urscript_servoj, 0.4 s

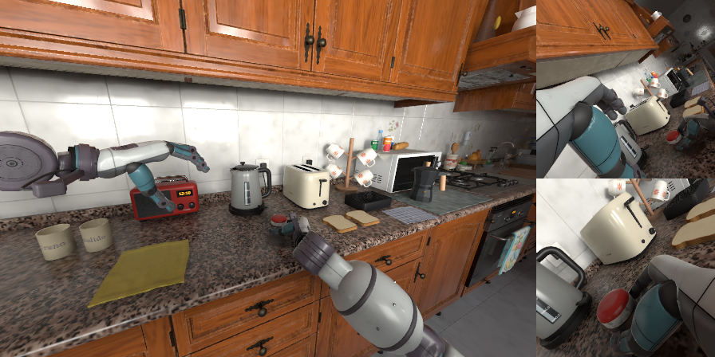R joints 58 42 -18 122 -1 -73 125, 827 -317 20, 85 36 -37, 39 -92 0, 36, tips 21 19 153, 21 94 154, 8 56 79. L joints 123 51 -68 113 96 -31 -1, 735 -7 255, 33 -58 -75, -32 68 -66, 100, tips 21 2 153, 30 -118 155, 6 -118 154. Torso joints 289. Camera 262 -35 387, 89 -36 -26, -38 -93 0
servoj([1.0186, 0.7255, -0.3127, 2.1360, -0.0162, -1.2681, 2.1744]) # right
rq_move(179) # right
set_thumb([0.021, 0.019, 0.153]) # right
set_index([0.021, 0.094, 0.154]) # right
set_middle([0.008, 0.056, 0.079]) # right
servoj([2.1533, 0.8925, -1.1819, 1.9775, 1.6692, -0.5373, -0.0179]) # left
rq_move(41) # left
set_thumb([0.021, 0.002, 0.153]) # left
set_index([0.030, -0.118, 0.155]) # left
set_middle([0.006, -0.118, 0.154]) # left
set_torso([0.289])

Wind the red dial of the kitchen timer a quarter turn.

servoj([1.0161, 0.7268, -0.3109, 2.1380, -0.0156, -1.2682, 2.1738]) # right
rq_move(174) # right
set_thumb([0.021, 0.018, 0.153]) # right
set_index([0.021, 0.096, 0.154]) # right
rq_move(40) # left
set_thumb([0.021, 0.003, 0.153]) # left
